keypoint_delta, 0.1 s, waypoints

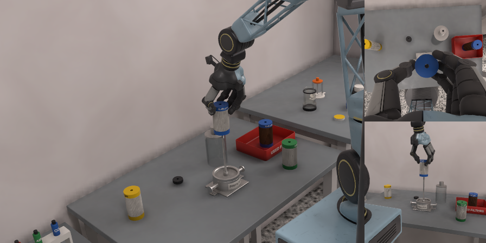R 56 646 1481, -22 92 33, 81 -1 59, 47, tips 0 -33 175, 30 25 177, 0 37 179, -30 25 177. Camera 966, -5 42 91, 99 11 0

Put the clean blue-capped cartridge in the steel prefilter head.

R501518501509499508485501492t500509497i500500500m500487498r500500500
